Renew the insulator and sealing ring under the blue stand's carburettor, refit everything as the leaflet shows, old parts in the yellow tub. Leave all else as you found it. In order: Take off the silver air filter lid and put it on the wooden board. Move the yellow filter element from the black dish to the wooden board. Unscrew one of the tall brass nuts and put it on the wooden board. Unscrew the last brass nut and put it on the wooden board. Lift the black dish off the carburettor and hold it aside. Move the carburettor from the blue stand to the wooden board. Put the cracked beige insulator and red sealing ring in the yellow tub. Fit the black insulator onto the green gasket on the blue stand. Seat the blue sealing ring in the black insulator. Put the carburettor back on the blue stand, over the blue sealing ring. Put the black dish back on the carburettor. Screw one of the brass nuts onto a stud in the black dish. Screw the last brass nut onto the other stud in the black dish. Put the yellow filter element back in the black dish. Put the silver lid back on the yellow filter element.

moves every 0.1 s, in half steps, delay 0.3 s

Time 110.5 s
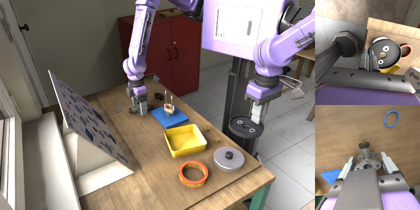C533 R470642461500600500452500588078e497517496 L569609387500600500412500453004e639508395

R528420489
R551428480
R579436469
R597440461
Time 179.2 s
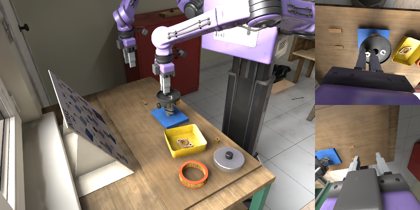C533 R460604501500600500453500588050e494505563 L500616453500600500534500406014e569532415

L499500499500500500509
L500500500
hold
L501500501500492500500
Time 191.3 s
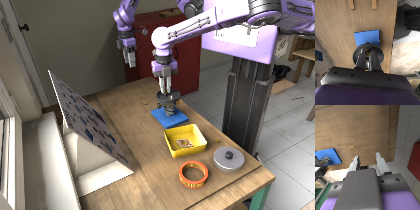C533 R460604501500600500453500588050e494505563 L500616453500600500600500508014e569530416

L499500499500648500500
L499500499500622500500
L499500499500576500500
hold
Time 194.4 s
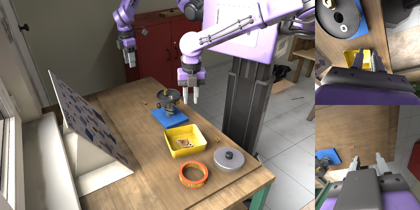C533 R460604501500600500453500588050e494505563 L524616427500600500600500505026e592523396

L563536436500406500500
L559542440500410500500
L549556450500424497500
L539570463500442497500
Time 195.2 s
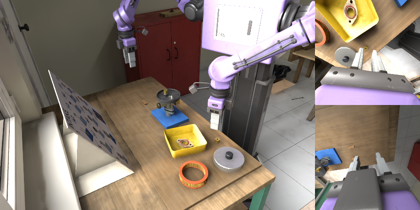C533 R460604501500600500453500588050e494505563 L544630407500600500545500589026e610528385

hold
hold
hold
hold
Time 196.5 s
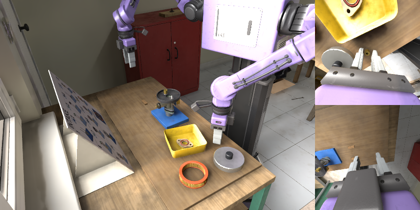C533 R460604501500600500453500588050e494504563 L546644405500600500537500593026e607536384

hold
L500500500
hold
hold
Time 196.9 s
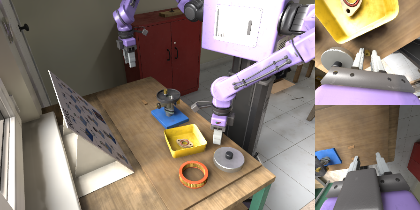C533 R460604501500600500453500588050e494504563 L546644405500600500537500593014e607536384

hold
L500478500
L499458501500496500500
L492440509500484500500
L483436517500468500500
L468442530500442500500e482470516
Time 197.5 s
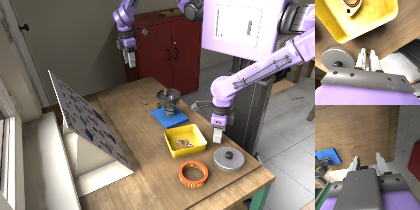C533 R460604501500600500453500588050e494504563 L546643405500600500537500593014e607536384

L455450540500420500500
L446458548500404500500
L444460551500396500500
L442462553500392500500
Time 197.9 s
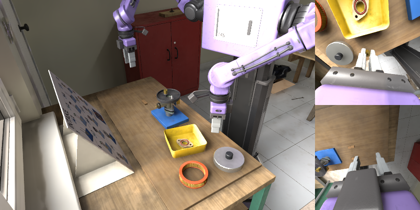C533 R460604501500600500453500588050e494504563 L542632409500600500515500599014e609530385

L442462553500392500500
L444462554500392500500
L444462554500392500500
L442460553500392500500
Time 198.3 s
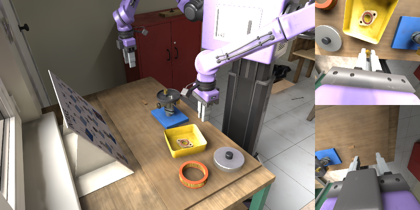C533 R460604501500600500453500588050e494504563 L533625417500600500455500589014e601528389

L441460554501392501500
L441460554501392501500
L442462553500392500500e451488544
L442462553500392500500
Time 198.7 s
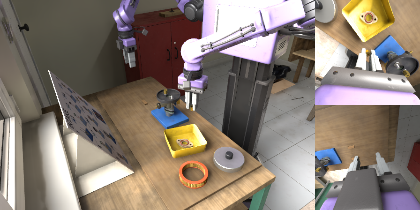C533 R460604501500600500453500588050e494504563 L523619426500600500410501545014e592527394

L444462551500394500500
L449468545499406501500
L459478538500422500500
L472496526501446501500
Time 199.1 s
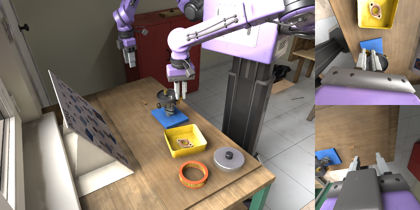C533 R460604501500600500453500588050e494504563 L513612436500600500402500482014e584525401

L483514517501466501500
hold
L497510503
hold
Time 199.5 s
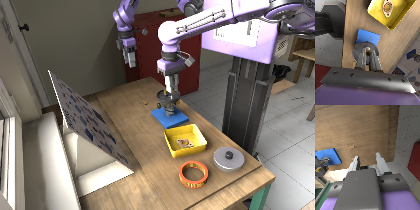C533 R460604501500600500453500588050e494504563 L506609442500600500419500442014e577525408

hold
hold
L501506499
L501512499
L501516499
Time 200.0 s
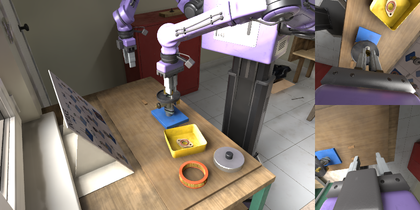C533 R460604501500600500453500588050e494504563 L505611442500600500421500438014e576526408

L500516500
L500516500
L499516499
hold
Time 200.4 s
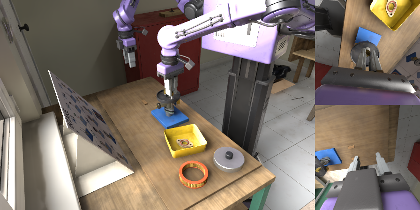C533 R460604501500600500453500588050e494504563 L505613442500600500421500438014e576527408

hold
L499502499
hold
hold
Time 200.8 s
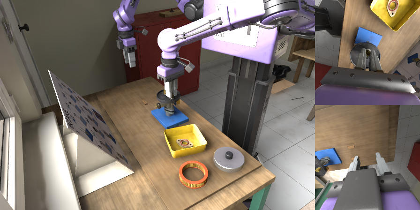C533 R460604501500600500453500588050e494504563 L506615443500600500421500438014e575528408

L499502499499546501500
L499502499499592501500
L499502499500628500500
L499502499500640500500
L497502497500642500500
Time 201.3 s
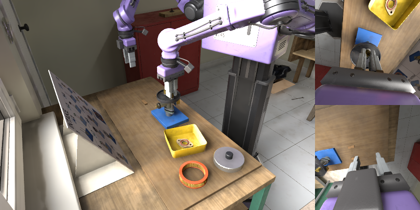C533 R460604501500600500453500588050e494504563 L506615443500600500414500449014e575528408

L497502497500642500500e500502500
L497502497500642500500
L497502497499642501500
L497502497499644501500
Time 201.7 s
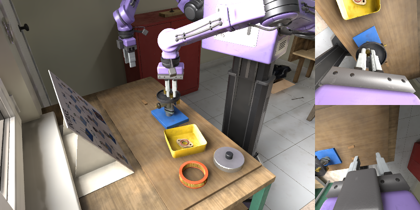C533 R460604501500600500453500588050e494504563 L506615443500600500404500527014e575529408

L497502497500644500500
L496502499500642500500
L496502499500642500500
L496502499501642501500e500498500
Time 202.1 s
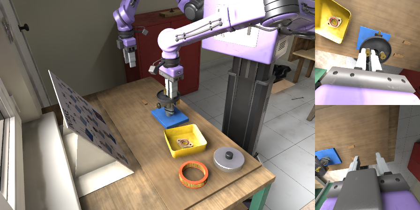C533 R460604501500600500453500588050e494505563 L506615442500600500455500589014e575530407

L496502499501644501500
L496502499501644501500
L497502500500642500500
L497502500500642500500
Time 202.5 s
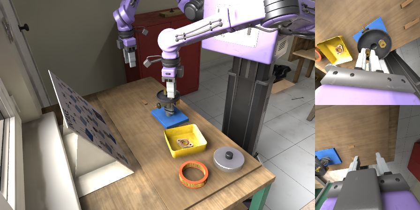C533 R460604501500600500453500588050e494504563 L506615442500600500536500593014e575530407

L497502500500642500500
L497502500500642500500
L497502500500642500500
L497502500500644500500
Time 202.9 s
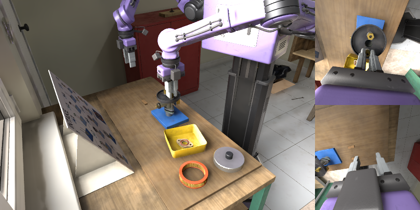C533 R460604501500600500453500588050e494504563 L506615442500600500594500535014e576530407

L499502501500644500500
L499502501500644500500
L499502501500634500500
L499502501500596500500
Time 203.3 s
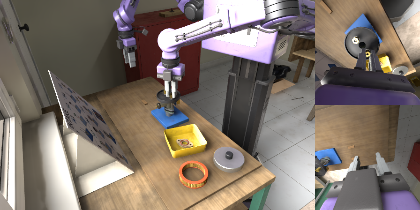C533 R460604501500600500453500588050e494504563 L506615442500600500589500454014e576531407

hold
hold
hold
hold
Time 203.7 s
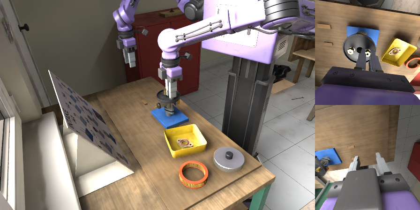C533 R460604501500600500453500588050e494504563 L505615442500600500538500408014e576531406

hold
hold
L500502500500500500515
L500502500500500500509
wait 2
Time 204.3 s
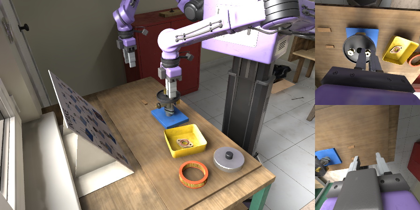C533 R460604501500600500453500588050e494504563 L505615442500600500535500406014e576531406

L500500500500478500500
L500500500500434500500e499496504
L500500500500390500500
L500498500500364500500
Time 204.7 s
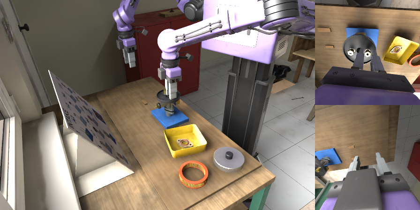C533 R460604501500600500453500588050e494504563 L505615442500600500535500406023e576531406

L500498500500354500500
L500498500500352500500
L500500500500352500500e500496503
L500500500501354501500
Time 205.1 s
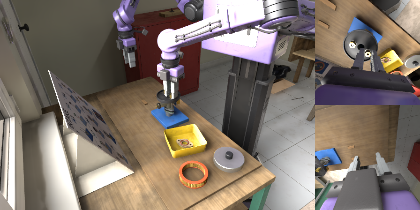C533 R460604501500600500453500588050e494505563 L505615442500600500583500444023e575531407

L500500500501354501500
L501500499500354500500
L503500500500352500500
L500500500500352500500e499494504
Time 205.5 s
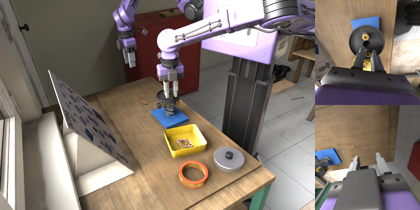C533 R460604501500600500453500588050e494505563 L505615442500600500596500528023e575531407

L500498500500352500500
L500498500500354500500
L500498500500354500500
L500500500500354500500
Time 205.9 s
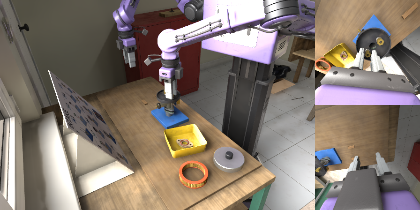C533 R460604501500600500453500588050e494505563 L505615442500600500540500592023e576530407

L500500500500352500500
L501500499500352500500
L501500499500352500500e499494504
L500500500500354500500
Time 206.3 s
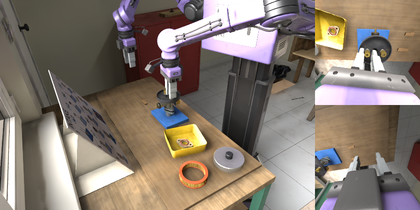C533 R460604501500600500453500588050e494505563 L505615442500600500456500590023e575530407

L500500500500354500500
L501500501500354500500
L501498501500352500500
L501498501500352500500
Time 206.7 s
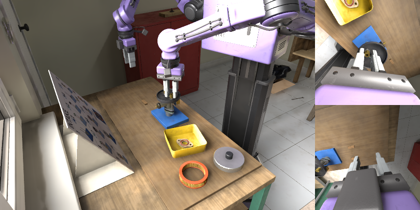C533 R460604501500600500453500588050e494505563 L505615442500600500403500524023e576529408

L500500500501374499500
L500500500501420499500
L500500500500464500477
hold
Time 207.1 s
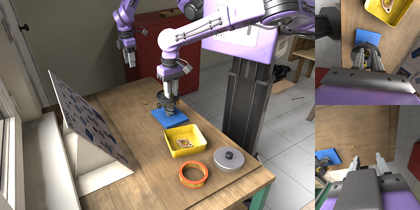C533 R460604501500600500453500588050e494505563 L505615442500600500419499441023e575529408

hold
hold
L499500499500524500500e499494504
L499500499500568500500
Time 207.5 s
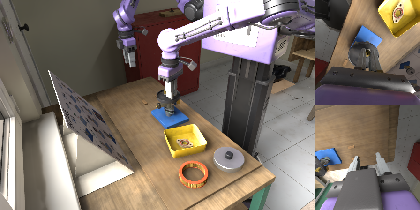C533 R460604501500600500453500588050e494505563 L505615443500600500436500423014e575529408

L499500499500612500500
L499500499500636500500
L499500499500646500500
L499500499500648500500
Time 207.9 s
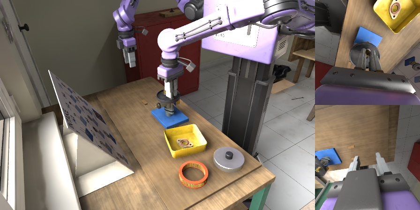C533 R460604501500600500453500588050e494504563 L506615443500600500421500439014e575528408

L497500497500648500500
L497500497500648500500
L497500497500648500500
L497500497501648501500
